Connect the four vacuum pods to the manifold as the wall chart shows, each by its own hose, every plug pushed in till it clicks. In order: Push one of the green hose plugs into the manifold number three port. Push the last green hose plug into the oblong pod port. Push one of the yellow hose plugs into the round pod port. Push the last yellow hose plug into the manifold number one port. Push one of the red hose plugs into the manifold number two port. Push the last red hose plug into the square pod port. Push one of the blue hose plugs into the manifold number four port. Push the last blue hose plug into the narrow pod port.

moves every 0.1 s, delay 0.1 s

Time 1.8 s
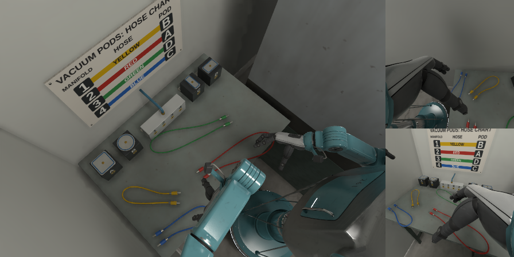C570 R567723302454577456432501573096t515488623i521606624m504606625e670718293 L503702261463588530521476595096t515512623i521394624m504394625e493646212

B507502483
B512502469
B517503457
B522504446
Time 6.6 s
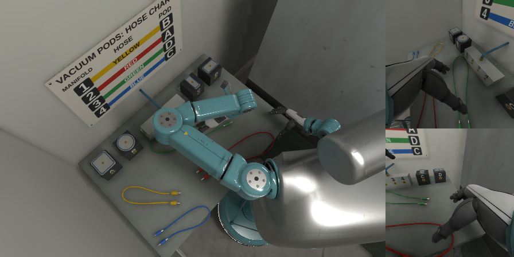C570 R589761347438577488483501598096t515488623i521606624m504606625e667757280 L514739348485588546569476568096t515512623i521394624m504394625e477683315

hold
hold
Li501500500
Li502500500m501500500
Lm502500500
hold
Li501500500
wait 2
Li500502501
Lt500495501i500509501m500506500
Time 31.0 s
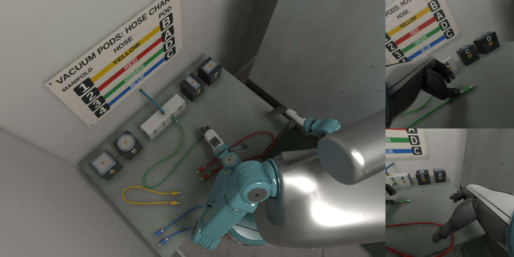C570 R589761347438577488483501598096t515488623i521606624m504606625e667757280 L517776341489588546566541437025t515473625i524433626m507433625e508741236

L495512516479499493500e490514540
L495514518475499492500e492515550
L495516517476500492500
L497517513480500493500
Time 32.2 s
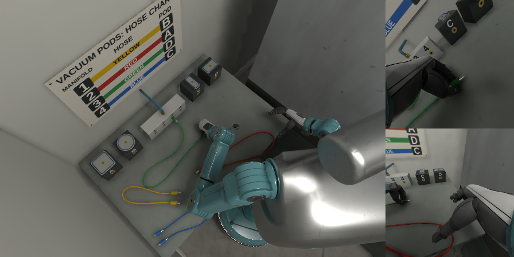C570 R589761347438577488483501598096t515488623i521606624m504606625e667757280 L514790349503600502570500429016t515468625i524438626m507438625e505749262

Lt500495500i500504500m500505500
Lt500500499i500500499m500505500
Lt500497499i499502499m500501500
Lt500492498i499506499m500502499
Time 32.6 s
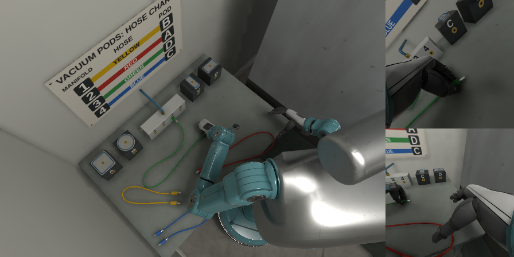C570 R589761347438577488483501598096t515488623i521606624m504606625e667757280 L514790349503600502571500429012t515468625i524440626m507443626e505749261

Lt501486496i499508498m499503498
L500500499t501484495i499509497m499505497
hold
hold
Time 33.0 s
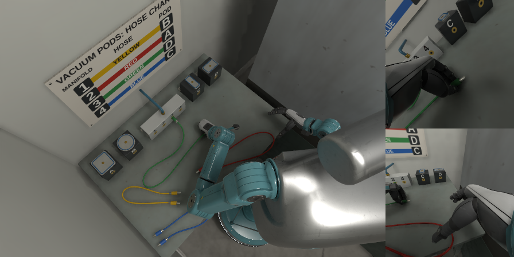C570 R589761347438577488483501598096t515488623i521606624m504606625e667757280 L514790349503600502570500429010t515466624i525441626m506442625e505749261

L500496500
L500491501501500499500
L501481503506500495500
L502474505511500490500
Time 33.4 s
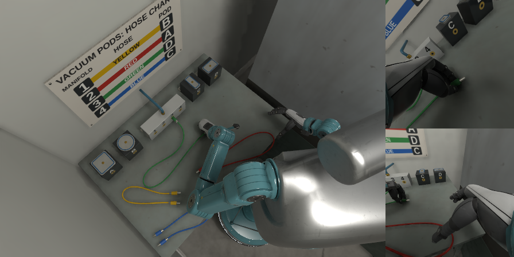C570 R589761347438577488483501598096t515488623i521606624m504606625e667757280 L515787349504600504571500429009t514466624i525441626m506442625e505748261

L502474505512500489500
L502480504510500490500
L501489503506500494500
hold
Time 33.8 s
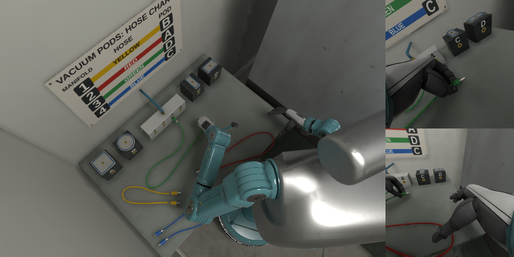C570 R589761347438577488483501598096t515488623i521606624m504606625e667757280 L516778352519596519571500429009t514466624i525441626m506442625e503746256

hold
L500500500
hold
L501500503499498499500
L503499507499495497500
L507499514499490493500e512510521
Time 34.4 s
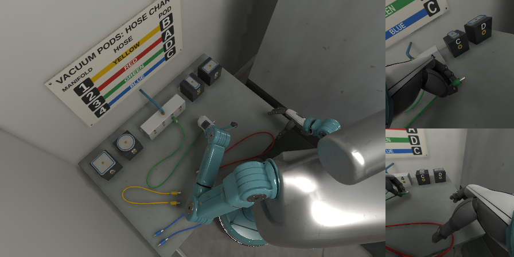C570 R589761347438577488483501598096t515488623i521606624m504606625e667757280 L516777352520596519571499430009t514466624i525441626m506442625e504747257

L511498522498484490500
L514497528498479487500
L516497531499477485500
L516497531501477485500
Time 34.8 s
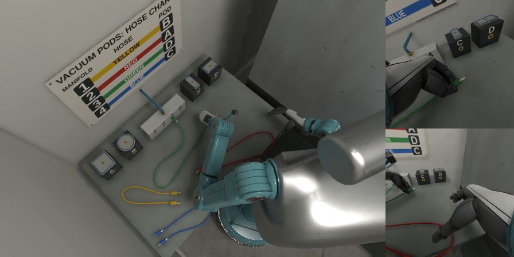C570 R589761347438577488483501598096t515488623i521606624m504606625e667757280 L520777359527594522582490443009t514466624i525441626m506442625e513753269

L517497531502476485500e526504536
L517498531503476485500e514499534
L516499530503476486500e508497531
L516500529503476487500e508495529
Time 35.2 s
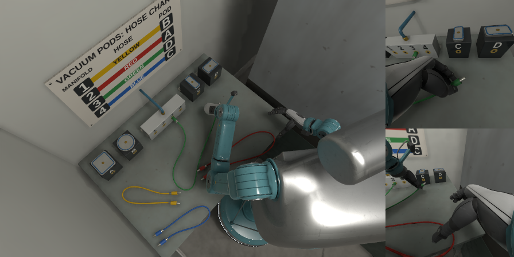C570 R589761347438577488483501599096t515488623i521606624m504606625e667757280 L528775375539585536592467478009t514466624i525441626m506442625e524755284

L517501529504476487500e508494528
L517502529504477487500e509494526
L517503529505477487500e509493524
L517503529506476487500e510493522
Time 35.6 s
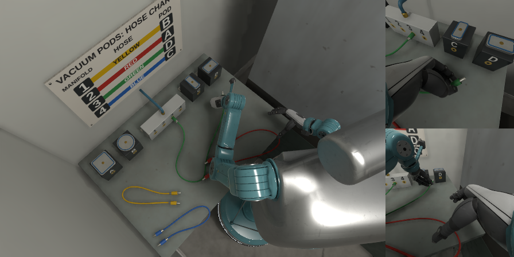C570 R589761347438577488483501598096t515488623i521606624m504606625e667757280 L535775388539575554586450507009t514466624i525442626m506442625e527753296

L516503528507476488500e516494520
L513504527507479490500
L508505526506483492500
L499508523504488494500
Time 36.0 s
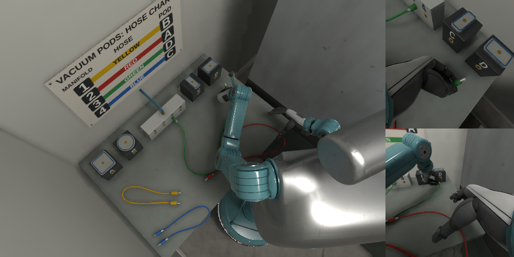C570 R589761347438577488483501598096t515488623i521606624m504606625e667757280 L542776401529563572570435528009t514466624i525442626m506442625e534750305

L491510519501494495500
L488510515499497497500
L490508510499499498500
L494504505499500499500
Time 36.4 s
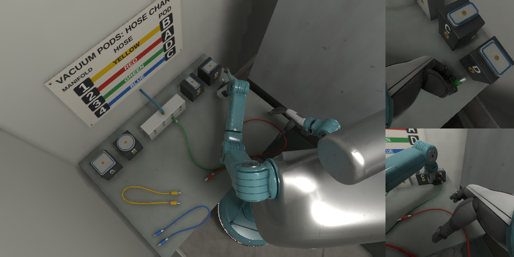C570 R589761347438577488483501598096t515488623i521606624m504606625e667757280 L540780409525559576562429534009t514466624i525442626m506442625e537747311

hold
hold
hold
hold
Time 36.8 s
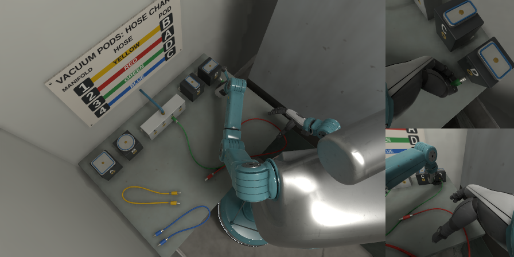C570 R589761347438577488483501598096t515488623i521606624m504606625e667757280 L538781411526560576561429535009t514466624i525442626m506442625e536746312

L500500501497499497500
L499500502493499494500
L497500503489499491500
L496500504487498488500
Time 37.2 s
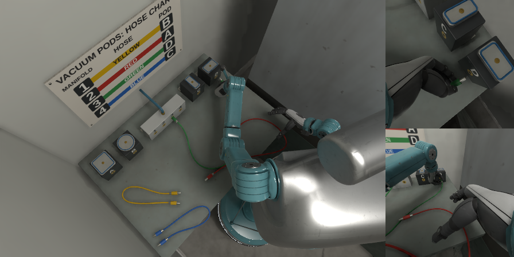C570 R589761347438577488483501598096t515488623i521606624m504606625e667757280 L538781411528562573558428539009t514466624i525442626m506442625e536744315

L497500504487498486500
L497501504488499486500
L496500504491499489500
L494500505494499493500
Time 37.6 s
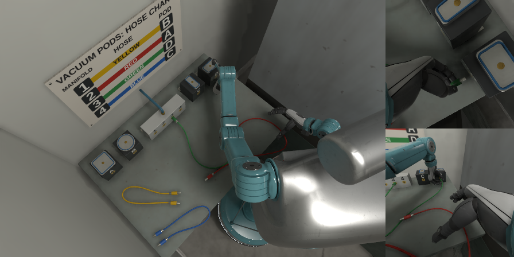C570 R589761347438577488483501598096t515488623i521606624m504606625e667757280 L537782412539569562543427554009t514466624i525442626m506442625e535736324

L494500505497499496500
L494499506
L494499506
L495500505500500501500
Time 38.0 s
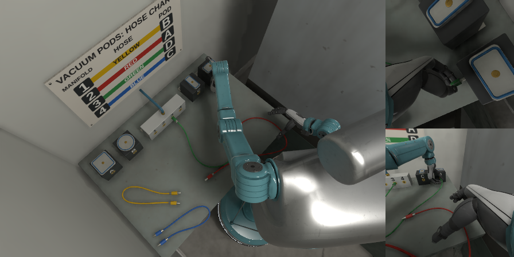C570 R589761347438577488483501598096t515488623i521606624m504606625e667757280 L535782414543569558537428558009t514466624i525442626m506442625e533731329

L496500504
L496500503
hold
hold
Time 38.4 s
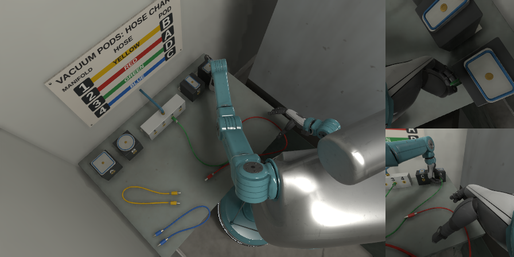C570 R589761347438577488483501598096t515488623i521606624m504606625e667757280 L533782416543569558538428558009t513466624i525442626m506442625e532729331

hold
L498498503499498499500t504478492i497512496m500510496
L497496504498497497500t506468486i496517494m499515493
L496496506498496497500t506467485i496518493
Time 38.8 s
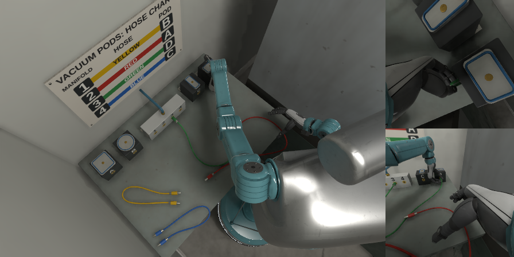C570 R589761347438577488483501598096t515488623i521606624m504606625e667757280 L533782416543570558537428559009t512465624i525442626m506441625e532728332

L494497507499497498500m499516492
L494497507500498499500t507467484i496518492
L494497508
L493497509
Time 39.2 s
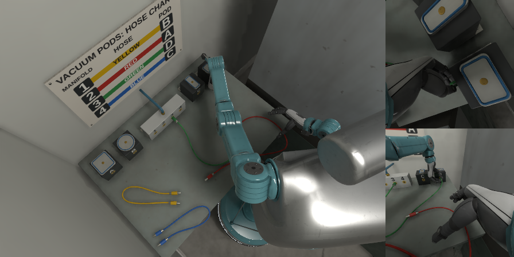C570 R589761347438577488483501598096t515488623i521606624m504606625e667757280 L532781417543570557532429563008t512464624i525442626m505441625e531724335

L492496510
L492496511
L493496510
hold
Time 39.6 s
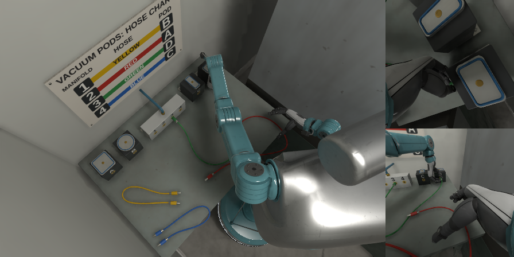C570 R589761347438577488483501598096t515488623i521606624m504606625e667757280 L531781418544570557531429563007t510463624i525441626m505441625e530720337

L494495510
L494496509
L493497508
hold
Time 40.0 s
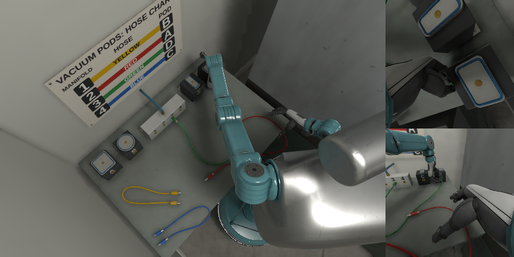C570 R589761347438577488483501598096t515488623i521606624m504606625e667757280 L531781419544570556531430564007t510462623i525441626m505440626e530719338

hold
L497498504
L500499500
L502500498
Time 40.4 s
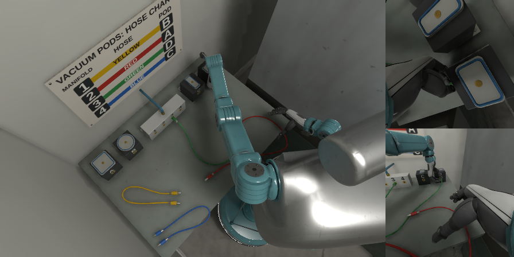C570 R589761347438577488483501598096t515488623i521606624m504606625e667757280 L531781418544570557531429563007t510462623i525441626m505440626e530720337

L502501497t508469486
Lt506478491i497513495m500512494
L501501499t504496498i499501498m500501498
L500501500t504508501i500492500m501493500
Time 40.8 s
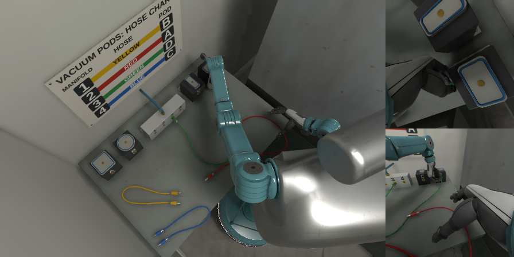C570 R589761347438577488483501598096t515488623i521606624m504606625e667757280 L531781418543569558531428562008t511464624i525442626m506441625e531724335

L500500500t504510500i500492499m500492500
L500498500t503510501i500492500m500492501
L500495499t501505500i499497500m500497500
L502491498501500501500t500501500
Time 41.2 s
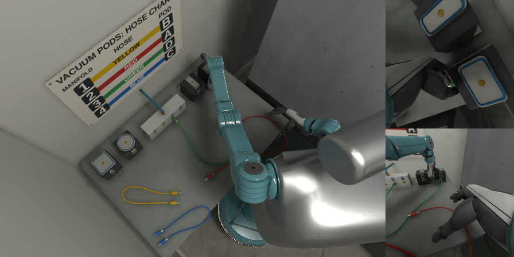C570 R589761347438577488483501598096t515488623i521606624m504606625e667757280 L531781418543569558532428562022t515471624i525435625m506434625e531724335

L503488497502500503500m500501500
L506486495505500507500
L508486492508500511500e506525480
L512487489512500514500
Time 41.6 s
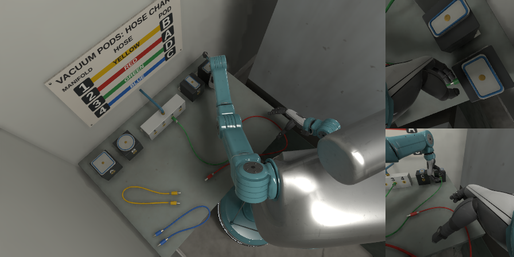C570 R589761347438577488483501598096t515488623i521606624m504606625e667757280 L532776417539569561535428560026t516474624i524433625m506433625e533729331

L513488488515501516500
L514490488516501515500
L513492489515500514500
L509494492512500510500
